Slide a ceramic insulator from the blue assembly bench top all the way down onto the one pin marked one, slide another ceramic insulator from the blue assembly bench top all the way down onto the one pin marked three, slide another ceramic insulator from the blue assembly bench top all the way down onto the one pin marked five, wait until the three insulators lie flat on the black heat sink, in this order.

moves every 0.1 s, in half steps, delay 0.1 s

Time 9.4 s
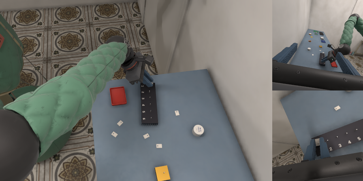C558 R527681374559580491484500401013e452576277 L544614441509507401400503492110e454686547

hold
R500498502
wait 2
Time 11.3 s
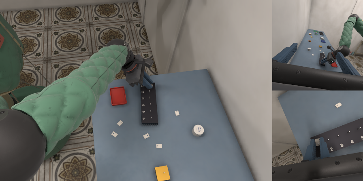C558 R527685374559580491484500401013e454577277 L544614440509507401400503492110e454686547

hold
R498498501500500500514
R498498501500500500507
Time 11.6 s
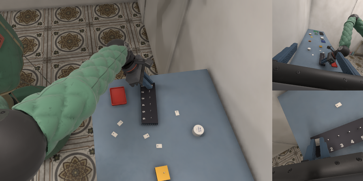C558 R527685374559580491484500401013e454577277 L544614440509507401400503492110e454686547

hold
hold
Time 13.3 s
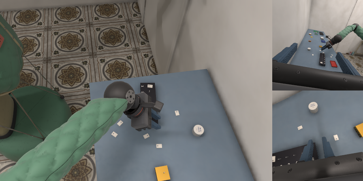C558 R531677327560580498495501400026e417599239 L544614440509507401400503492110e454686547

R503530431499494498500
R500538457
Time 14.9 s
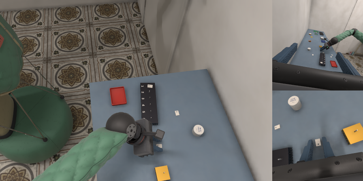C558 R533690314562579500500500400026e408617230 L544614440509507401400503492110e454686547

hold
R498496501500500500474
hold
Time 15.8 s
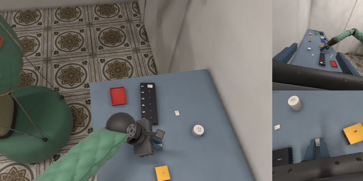C558 R533690314562579500500500400013e408617230 L544614440509507401400503492110e454686547

R496442516e514470512
R494432533500502500500
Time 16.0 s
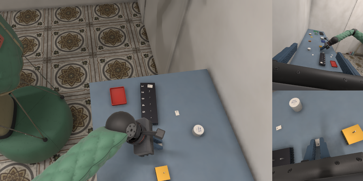C558 R533687314562579500500500400013e407618229 L544614440509507401400503492110e454686547

R490444564498504500500
R488468592
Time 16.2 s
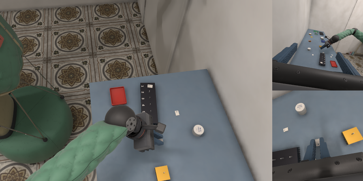C558 R532680317562579500500501400013e408614231 L544614440509507401400503492110e454686547

R486486608500502500500 L499498504
R485494610
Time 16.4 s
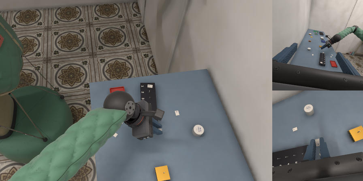C558 R531677326562578499498500400013e414603236 L544614440509507401400503492110e454686547

R486498608500502500500
R486498606500502500500
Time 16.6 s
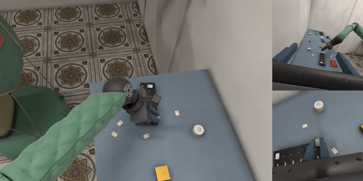C558 R530676337562578498497500400013e422595243 L545614441508507401400502492110e454686547

R487504594500502500500 L496496501
R487510575500502500500
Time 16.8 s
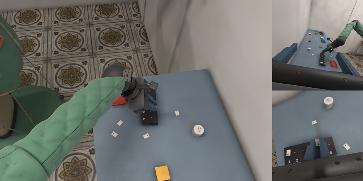C558 R529677348562578497496499400013e430587251 L544614440508507401400503492110e454686547

R492516548
R496516524502502500500
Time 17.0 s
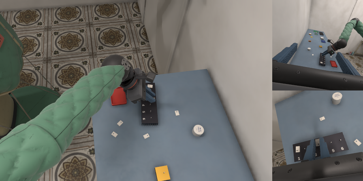C558 R528678357562578497495499400013e437583258 L544614441509507401400503492110e454686547

R496510507
hold
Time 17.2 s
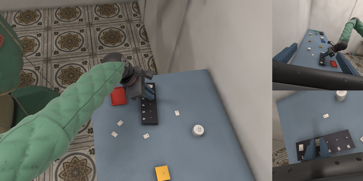C558 R527680359562579497495500400013e440583260 L544614441509507401400503492110e454686547

R498496501
hold
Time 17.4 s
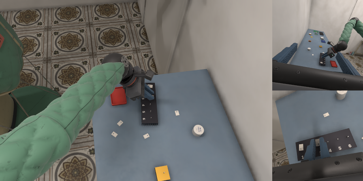C558 R527681360562579497495500400013e440583260 L544614440509507401400503492110e454686547

hold
R500498502
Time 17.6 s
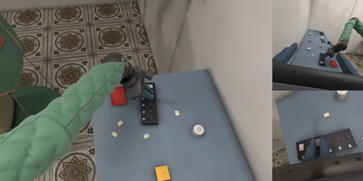C558 R527681360562579497495500400013e440583260 L544614440509507401400503492110e454686547

R500500502 L498496501
hold
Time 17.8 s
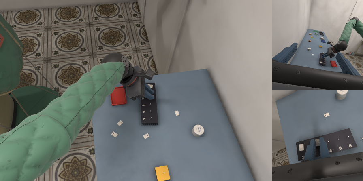C558 R527681360562579497495500400013e440583260 L544614440509507401400503492110e454686547

R498500501
R498502501
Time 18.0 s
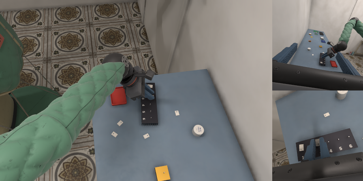C558 R528681360562579497495500400013e440583260 L544614440509507401400503492110e454686547

R498504501
R498504501
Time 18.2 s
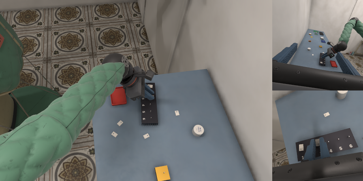C558 R527682360562579497495500400013e441583260 L544614440509507401400503492110e454686547

R498504501
R498506501
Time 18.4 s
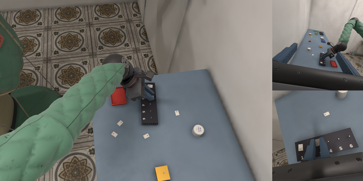C558 R527683360562579497495500400013e441583261 L544614441509507401400503492110e454686547

R498506500
R498504500
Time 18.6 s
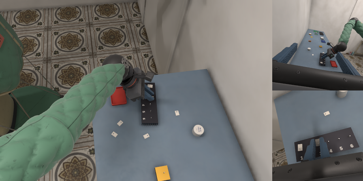C558 R527684360562579497495500400013e442584261 L544614441509507401400503492110e454686547

R498502501
R498500501
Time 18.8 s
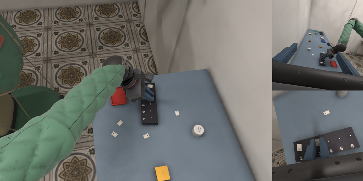C558 R527684360562579497495500400013e442584261 L544614441509507401400503492110e454686547

hold
hold
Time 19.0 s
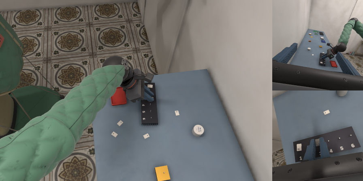C558 R527685360562579497495500400013e442584261 L544614441509507401400503492110e454686547

R498498501500500500514
R498498501500500500507
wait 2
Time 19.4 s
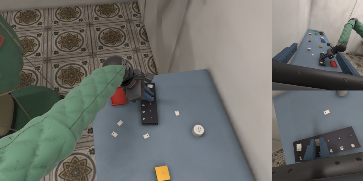C558 R527685360562579497495500400015e442584261 L544614441509507401400503492110e454686547

R498488500
R499474498
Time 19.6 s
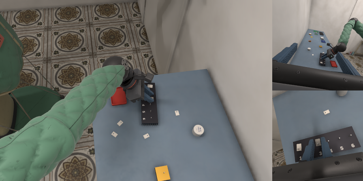C558 R527685360562579497495500400020e442585261 L544614441509507401400503492110e454686547

R497460481499492498506
R491454452498480500500
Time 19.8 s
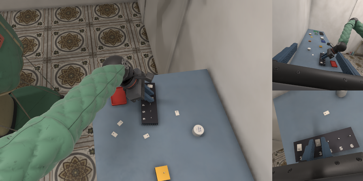C558 R527683359562579497495500400020e441584260 L544614441509507401400503492110e454686547

R488464423500470500500 L496496499
R487478404502468500500
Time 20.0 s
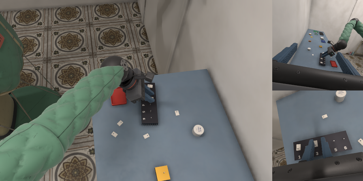C558 R527679355562579500501499400026e434585254 L544614441508507401400502492110e454686547

R487494396500468500500
R487502402498470500500
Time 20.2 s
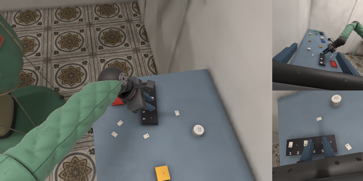C558 R526676345561579508513500401026e421594242 L544613440509507401400503492110e454686547

R488512415498468501500
R489528436500468502500 L499498504
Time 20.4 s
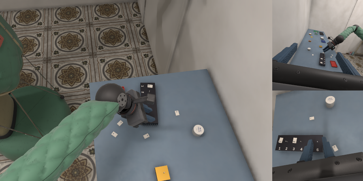C558 R525677334560579515524500403026e410606233 L544614440509507401400503491110e454686547

R492538457500470500500
R493536478500478500500 L497498503
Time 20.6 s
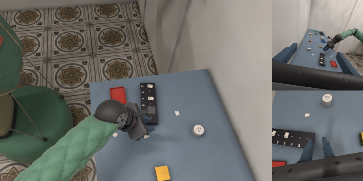C558 R524680327557579522535500406026e403620228 L544614440509507401400503492110e454686547

R496522493498486500500
R496510501
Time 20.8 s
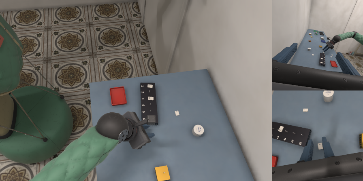C558 R523684324555579527544500410026e399629225 L544614440509507401400503492110e454686547

hold
hold
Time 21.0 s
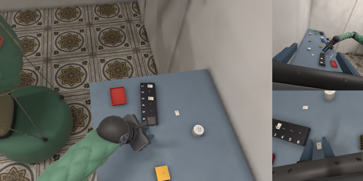C558 R523686324554579528546500411026e399630225 L544614441509507401400503492110e454686547

R496496499
R498500500 L498496501
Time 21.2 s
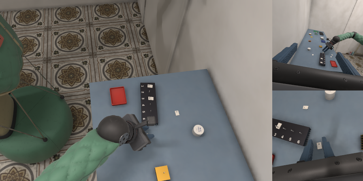C558 R523686324555579528546500411026e399630225 L544614441508507401400503492110e454686547

R498508500500504500500 L498496501
R498512501500506502500
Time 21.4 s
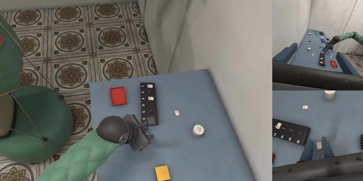C558 R523686324554579528546500411026e399630225 L544614440509507401400503492110e454686547

R498512501
R498508501
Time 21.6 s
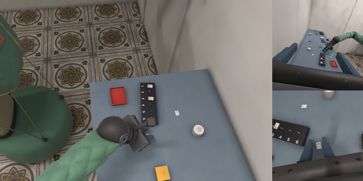C558 R523688324555579527544500410026e400629226 L544614440509507401400503492110e454686547

R496506499
R496502499
